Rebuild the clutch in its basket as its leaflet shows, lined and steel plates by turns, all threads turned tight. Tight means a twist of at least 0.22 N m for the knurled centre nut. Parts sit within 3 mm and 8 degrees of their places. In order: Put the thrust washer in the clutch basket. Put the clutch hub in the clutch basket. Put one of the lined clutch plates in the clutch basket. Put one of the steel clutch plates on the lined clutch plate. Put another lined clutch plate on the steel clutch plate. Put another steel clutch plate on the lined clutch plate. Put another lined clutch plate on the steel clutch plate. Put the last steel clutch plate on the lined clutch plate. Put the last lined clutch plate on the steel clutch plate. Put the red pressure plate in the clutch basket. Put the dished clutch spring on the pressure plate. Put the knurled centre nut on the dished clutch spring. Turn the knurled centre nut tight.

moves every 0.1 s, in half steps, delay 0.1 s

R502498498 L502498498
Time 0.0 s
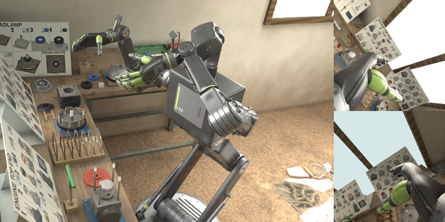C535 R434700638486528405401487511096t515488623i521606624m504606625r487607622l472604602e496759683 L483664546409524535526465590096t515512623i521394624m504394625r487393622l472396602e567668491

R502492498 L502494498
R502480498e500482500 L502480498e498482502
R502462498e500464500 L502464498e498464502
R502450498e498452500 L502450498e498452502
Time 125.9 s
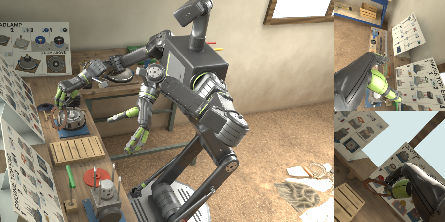C535 R419740584464588468439452437000t515541624i524554626m507555625r490541557l478542551e463740686 L487688482427561470444471577096t515512623i521394624m504394625r487393622l472396602e573674489

R507518545474476515500
R506518547472478516500
R509520548470482516500
R510520550469488519500
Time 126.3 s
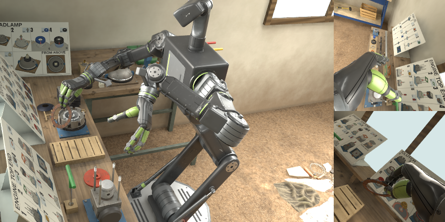C535 R420743593463575445457434439000t515541624i524554626m507555625r490543556l478542551e473739705 L487688482427561470444471578096t515512623i521394624m504394625r487393622l472396602e572674489

R511522549469494519500
R513524547469500519500
R513528549472504520500
R513530553472506520500
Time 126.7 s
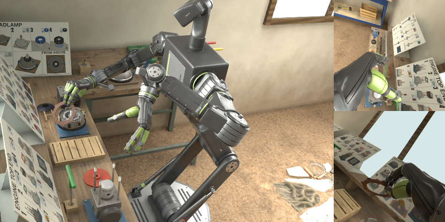C535 R421747603457555428470416454000t515541624i524554626m507555625r490543556l478542551e489745713 L487688482427561470444471578096t515512623i521394624m504394625r487393622l472396602e572674489

R513532558472504522500
R511536560473502524500
R510538561475498523500
R510538561478494520500
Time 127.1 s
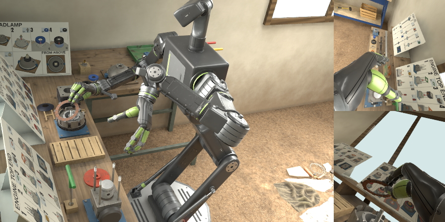C535 R423754615447532421484405473000t515541624i524554626m507555625r490543556l478542551e504752713 L487688482427561470444471577096t515512623i521394624m504394625r487393622l472396602e572674489

R507534555481492516500
R507528545484492513500
R503516524490494508500
hold
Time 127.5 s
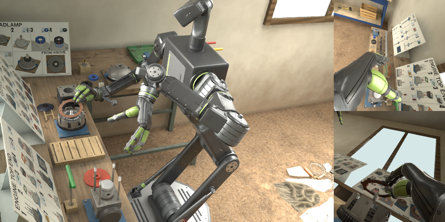C535 R425761627448513416497401486000t515541624i524554626m507555625r490543556l478542551e505753712 L487688482427561470444471578096t515512623i521394624m504394625r487393622l472396602e572674489

R499498498498498501500
hold
hold
hold
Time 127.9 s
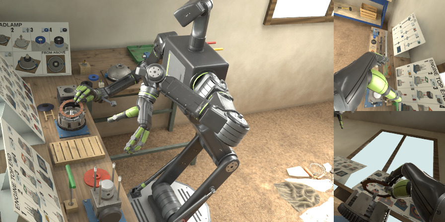C535 R425762628449511414499401488000t515541624i524554626m507555625r490543556l478542551e504754711 L487688482427561470444471577096t515512623i521394624m504394625r487393622l472396602e572674489

hold
R501506502505502496500
R500516500507502491500
R500520500505502491500
R503518501
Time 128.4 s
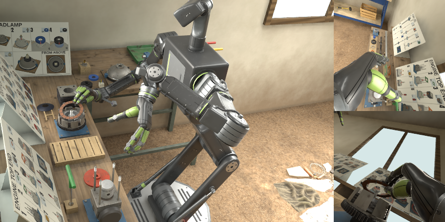C535 R425764628449516415494401485000t515541624i524554626m507555625r490543556l478542551e505753712 L487688482427561470444471577096t515512623i521394624m504394625r487393622l472396602e572674489

R503518501
R501516502
R501508502
hold
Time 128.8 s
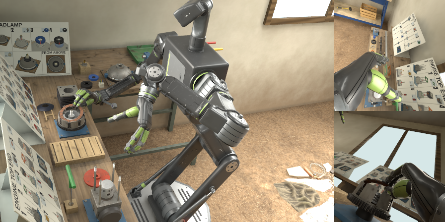C535 R425768628449517416493401485000t515541624i524554626m507555625r490543556l478542551e505754711 L487688482427561470444471577096t515512623i521394624m504394625r487393622l472396602e572674489

hold
Rt501507498i499496499m499496498
Rt501500500i500499500m500499500
Rt500498500i500502500m500502500
R500500500t500496500i500504500m500504500
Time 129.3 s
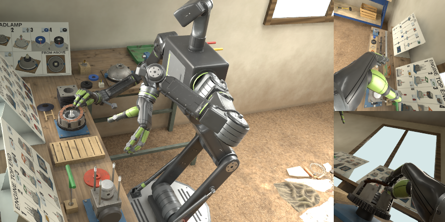C535 R425768628449516416494401485000t515540625i524555626m506555626r490543556l478542551e505754710 L487688482427561470444471577096t515512623i521394624m504394625r487393622l472396602e572674489

hold
hold
Rt500495501
Rt500494501m500499500
R502500506
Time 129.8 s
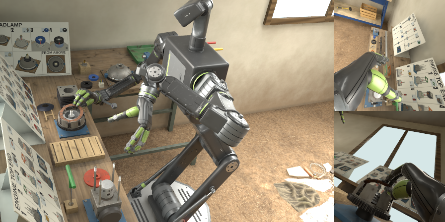C535 R425768628449516416494401485003t515540624i524559626m506559626r490543556l478542551e505754710 L487688482427561470444471578096t515512623i521394624m504394625r487393622l472396602e572674489

R507498517t500493501
R511496528t500494501
R516498539t500495501
R514498533
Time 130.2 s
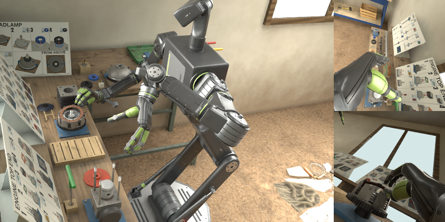C535 R426768632449517416493401484008t515535624i524559626m506558626r490543556l478542551e506753713 L487688482427561470444471577096t515512623i521394624m504394625r487393622l472396602e572674489

Rt499500500r500499502l500499502
R502496504t500502500r500499504l501498503
Rr500497505l501498506
Rr500499506l500499503
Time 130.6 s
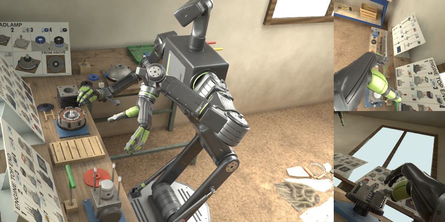C535 R427768635449516416494401485009t515534625i524559626m506558626r490542559l479540553e508751715 L487688482427561470444471577096t515512623i521394624m504394625r487393622l472396602e572674489

R502486499t500501500
R500460500r500500504l500500502
R498440501506500498500
R498434501514498492500r500500502
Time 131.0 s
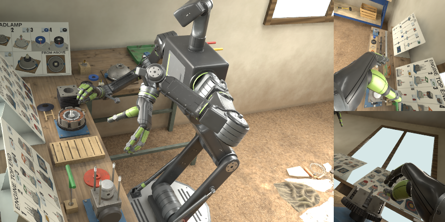C535 R427762635449517416493401484008t515535625i524559626m506558626r490540564l478540557e508750717 L487688482427561470444471577096t515512623i521394624m504394625r487393622l472396602e572674489

R500440500521498489500l500500502
R500448500525498488500
R500456500529496486500
R497460499529496486500
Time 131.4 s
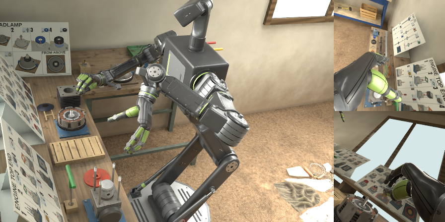C535 R427751635453536419485407467008t515535625i524559626m506558626r490541566l478540559e506738728 L487688482427561470444471578096t515512623i521394624m504394625r487393622l472396602e572674489

R497466499527498487500
R499468498523498488500
R502478499516498491500
R502488499
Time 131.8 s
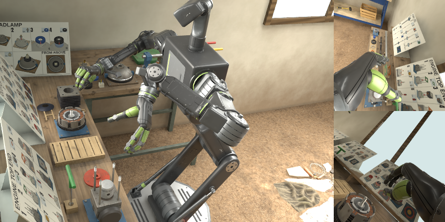C535 R427745635459555427478416450008t515535625i524559626m506558626r490541566l478540559e500722735 L487688482427561470444471578096t515512623i521394624m504394625r487393622l472396602e572674489

R500496500502500499500
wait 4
R502498499
hold
hold
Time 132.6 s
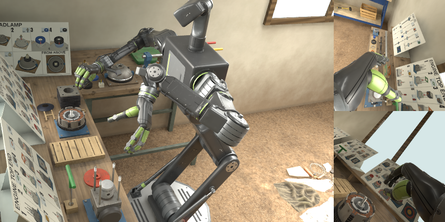C535 R427745635460556428477418448008t515535625i524559626m506558626r490541566l478540559e499719736 L487688482427561470444471578096t515512623i521394624m504394625r487393622l472396602e572674489

hold
Rt500499500i500502500m500500499
Rt500489502i500514502m499494494
Rt500472502i498530502m499484475
Rt500460499i495539499m500485460
Rt501463496i492533495m501494459
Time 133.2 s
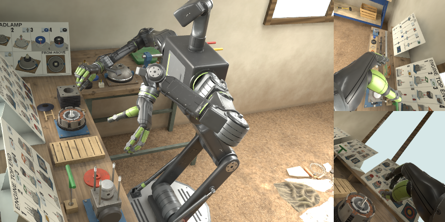C535 R427745635460556428477418448029t515519627i523579629m505546610r490541566l478540559e499719736 L487688482427561470444471578096t515512623i521394624m504394625r487393622l472396602e572674489

Rt500476496i494519495m501500475
Ri496508497
Rm500500496
Ri499501500
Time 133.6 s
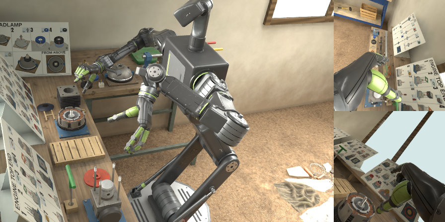C535 R427745635460556428477418448071t515488623i516605623m506543576r490541566l478540559e499719736 L487688482427561470444471578096t515512623i521394624m504394625r487393622l472396602e572674489

hold
hold
hold
R513508469509500496500t500505502i499490502
R526520436519498492500t500512501i499483499
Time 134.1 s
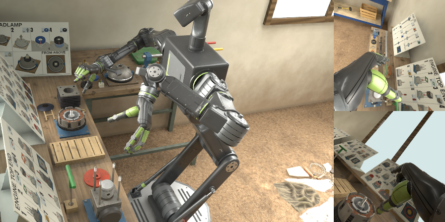C535 R427745635460556428477418448072t515488623i515606624m506543574r490541566l478540559e499719736 L487688482427561470444471578096t515512623i521394624m504394625r487393622l472396602e572674489

R530526414521498489500i500484497
R533530405523498488500t500512500i500488490
R535530400525498488500i501488484
R535530400526498485500t500503498i501489487
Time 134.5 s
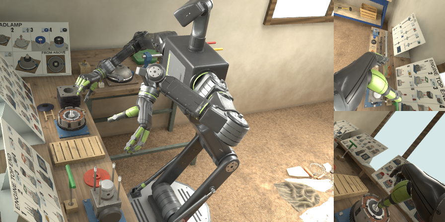C535 R433751618465569437472428436049t515501626i515587621m506543574r490541566l478540559e490724731 L487688482427561470444471577096t515512623i521394624m504394625r487393622l472396602e572674489

R535530400526498485500t501506494i501496493
R537532401525498488500t501511486i501497498
R538532398525496488500t501511483
R537530401525496488500t500509487
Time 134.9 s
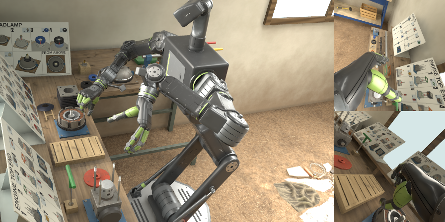C535 R441759597474583451467445424035t516510619i516577608m506543574r490541566l478540559e476734714 L487688482427561470444471577096t515512623i521394624m504394625r487393622l472396602e572674489

R537528401525496488500t499500501i500497499
R535530401525498488500t499501503i500495499m500500498r500500499l501500499
R535530400525498488500t500502498i500499500m500501500r500500501l501499500e468522368
R535532400525498488500t501506494i500498499m500500499r500500499l500500499e474510368
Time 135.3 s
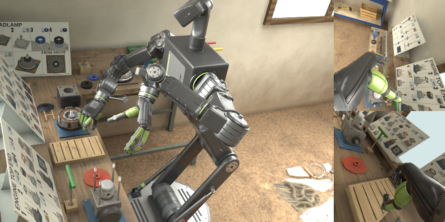C535 R449766576483593468465464414027t515516611i517573607m506543574r490541566l478540559e468744688 L487688482427561470444471577096t515512623i521394624m504394625r487393622l472396602e572674489

R536532401525498488500t501508495i501496499m500500497r500500497l500500497
R534530404525498488500t501500499i500502501m500500501r499500500l500500501
R534530404523498488500r500500501
R532530409521498489500t500497501l500500502
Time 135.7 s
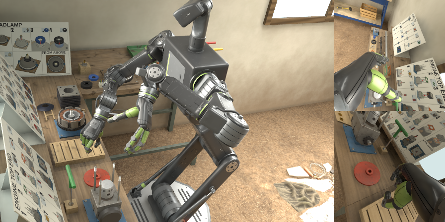C535 R457774554493599486464485408019t516523606i517570606m506543572r490540564l479539557e464745659 L487688482427561470444471577096t515512623i521394624m504394625r487393622l472396602e572674489

R526536431516498491500r500500501
R518542454510498494500
R507544480506500498500
R503542497
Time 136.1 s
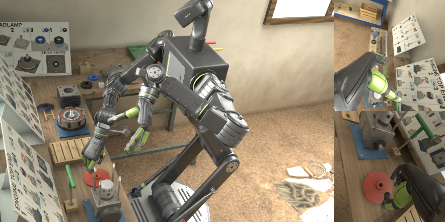C535 R463782538500600500465500406024t517520607i517574608m506544574r490540566l479539559e469742639 L487688481427561470444471577096t515512623i521394624m504394625r487393622l472396602e572674489

R500526504
R502508504
hold
hold
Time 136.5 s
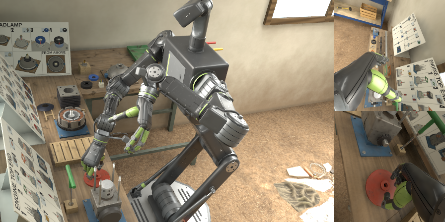C535 R463788538500600501465501406024t516520607i517574608m506544574r490540566l478539559e471744638 L487688482427561470444471578096t515512623i521394624m504394625r487393622l472396602e572674489

hold
R504498500
R508500499
R507504497
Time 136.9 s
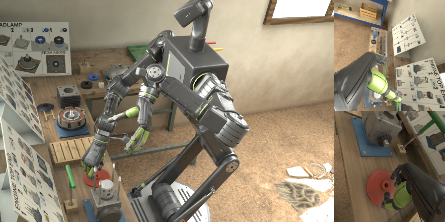C535 R464789537500600501465501406024t516520607i517574608m506544574r490540566l478539559e471744638 L487688482427561470444471577096t515512623i521394624m504394625r487393622l472396602e572674489

R506506498
R504508500
R503508503
R501508502
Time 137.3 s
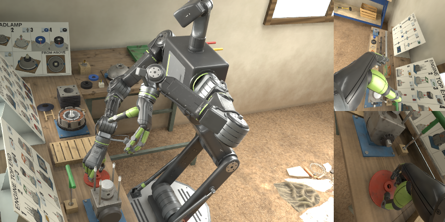C535 R465791537500600501465501406024t516520607i517574608m506544574r490540566l478539559e472745637 L487688482427561470444471577096t515512623i521394624m504394625r487393622l472396602e572674489

R499506503
R502504504
R502504504
R502504504
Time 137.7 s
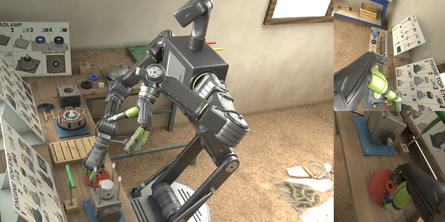C535 R465792537500600501465501406024t516520607i517574608m506544574r490540566l478539559e473745637 L487688482427561470444471577096t515512623i521394624m504394625r487393622l472396602e572674489

R502496504
R502496504
hold
hold
R501498502
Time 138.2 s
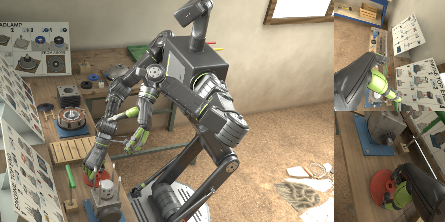C535 R465792537500600501465501406024t516520607i517574608m506544574r490540566l478539559e473745637 L487688482427561470444471577096t515512623i521394624m504394625r487393622l472396602e572674489

hold
Ri499500500
R501500502
hold
R502500504
hold
R502502504i500501500
Rt501506500i501495500
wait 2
Ri500496501
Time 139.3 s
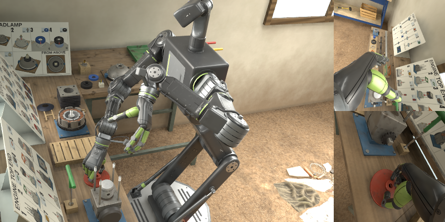C535 R465792537500600501465501406018t517524607i517571607m506544574r490540566l478539559e473745637 L487688482427561470444471577096t515512623i521394624m504394625r487393622l472396602e572674489

Rt499497500i500496501
Ri500496501
Rt500500499i500499500m500500499
R501502502t500506498i500496498m500500497r500500497l500500498
Rt501510497i501494497l501500497
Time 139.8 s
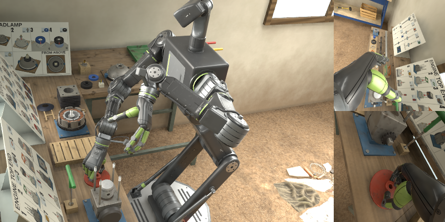C535 R465792537500600501465501406017t517523607i517566607m506544574r490540566l478539559e473745637 L487688482427561470444471577096t515512623i521394624m504394625r487393622l472396602e572674489

Rm500500497r500500497
Rt501510497i502492498m500500497r500500497l501501498
Rm500500497r500500497l501501498
Rm500500497l500500498
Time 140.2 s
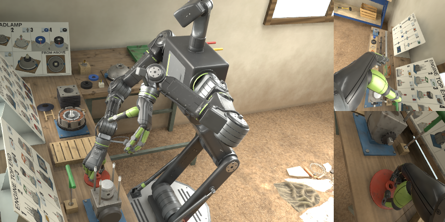C535 R465792537500600500465501406015t517525607i518566606m506544570r490540562l479540556e473745637 L487688482427561470444471577096t515512623i521394624m504394625r487393622l472396602e572674489

Rm500500497r500500497l500500498
hold
Rm500500497r500501497l500501498
hold
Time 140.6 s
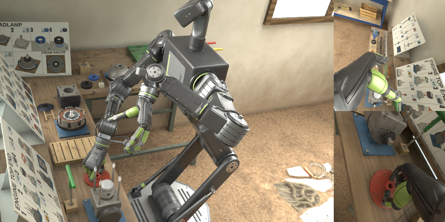C535 R465792537500600500465500406014t518525607i519566607m506544567r490540559l479540554e473745637 L487688482427561470444471577096t515512623i521394624m504394625r487393622l472396602e572674489

Rm500500497l500501498
hold
R501496502m500501498r500501499
R501478502
R500460504
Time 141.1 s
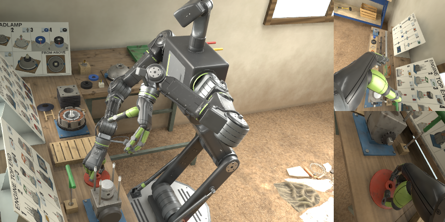C535 R465792537500600500465501406014t518526607i519566607m506544563r490541557l478541552e473745637 L487688482427561470444471577096t515512623i521394624m504394625r487393622l472396602e572674489

R494452511i501490496r499501499l500501499
R485452528
R471458555
R457466580499500498500
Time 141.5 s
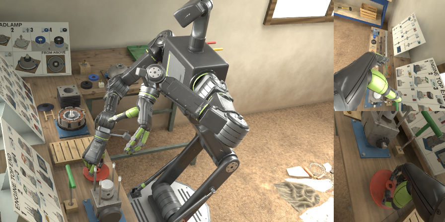C535 R463784539500600501465501406015t518526607i518567608m506545563r490542556l478542551e469744639 L487688482427561470444471577096t515512623i521394624m504394625r487393622l472396602e572674489

R451470591
R448468595
R450468594e470480586
R450468594
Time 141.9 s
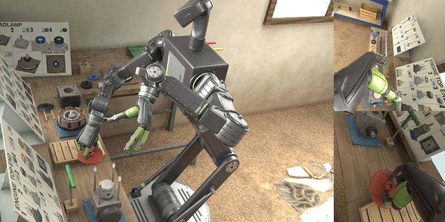C535 R453777558500600500465500406015t518526607i518566608m506545563r490542556l478542551e463743657 L487688482427561470444471578096t515512623i521394624m504394625r487393622l472396602e572674489

R449468592
R449468592
R450468594
R450468594
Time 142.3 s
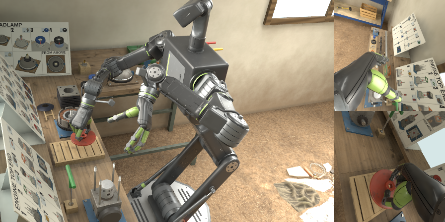C535 R441771577500600500465500406015t518526607i518566608m506545563r490542556l478542551e459737675 L487688482427561470444471577096t515512623i521394624m504394625r487393622l472396602e572675489

R450468594
R448468595
R448468595
R451470591
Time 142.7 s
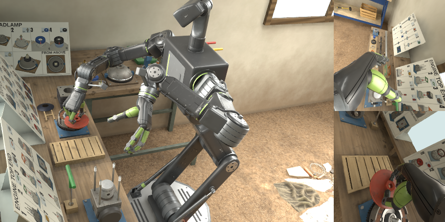C535 R430765597500600501465501406015t518526607i518566608m506545563r490542556l478542551e459731692 L487688482427561470444471577096t515512623i521394624m504394625r487393622l472396602e572675489

R459474579
R467484563
R481508538
R492524518
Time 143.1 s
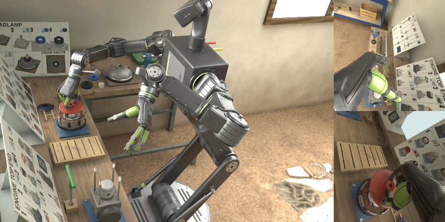C535 R421761614500600501465501406015t518526607i518566608m506545563r490542556l478542551e461724704 L487688482427561470444471578096t515512623i521394624m504394625r487393622l472396602e572675489

hold
R501502502498500501500
hold
R503498501500500500500
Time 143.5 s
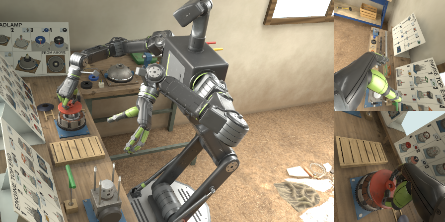C535 R419764616500600500465500406015t518526607i518566608m506545563r490542556l478542551e462725705 L487688482427561470444471577096t515512623i521394624m504394625r487393622l472396602e572675489

hold
R506502500499500503500
R510504498496500506500
R511504500497500508500
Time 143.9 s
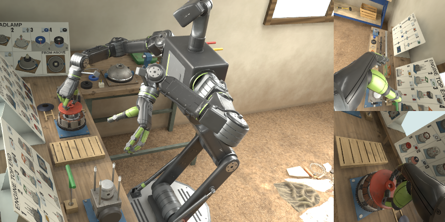C535 R420765616499600500465499406015t518526607i518566608m506545563r490542556l478542551e463725706 L487688482427561470444471577096t515512623i521394624m504394625r487393622l472396602e572675489

R507502501498500505500
R505504502499500503500
R503504501
R502504499
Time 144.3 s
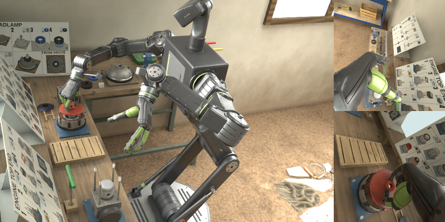C535 R421766616496600498465497406015t518526607i518566608m506545563r490542556l478542551e464726707 L487688482427561470444471577096t515512623i521394624m504394625r487393622l472396602e572675489

R502504499
R503504501
R503504501
R503506501
